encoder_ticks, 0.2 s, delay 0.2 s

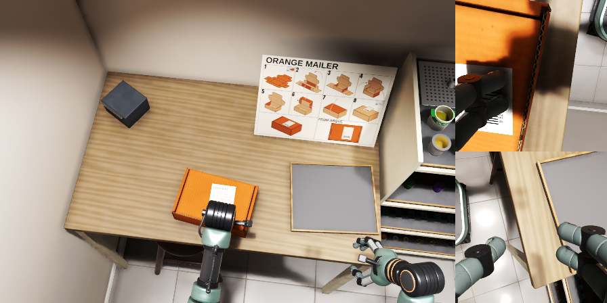R joints -1 10 136 35 -112 21, 405 -166 210, 27 39 -88, 96 -4 28, 44, tips 0 -31 146, 12 30 146, -12 30 147. L joints -2 -8 117 -10 -105 3, 424 213 90, 16 2 -99, -98 -12 -16, 105, tips 0 94 135, 12 -30 146, -12 -27 145. Torso joints 786. Base. Camera 82 98 1398, 41 12 -91, 27 -96 0
2038,2158,3590,2446,778,2282,44,0,-31,146,12,30,146,-12,30,147,2022,1954,3382,1940,850,2081,105,0,94,135,12,-30,146,-12,-27,145,786,0,0,2048

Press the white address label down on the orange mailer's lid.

2037,2157,3592,2446,777,2282,44,0,-31,146,12,31,146,-12,29,147,2042,2063,3470,2048,795,2132,105,0,95,135,12,-30,146,-12,-26,146,786,0,0,2048
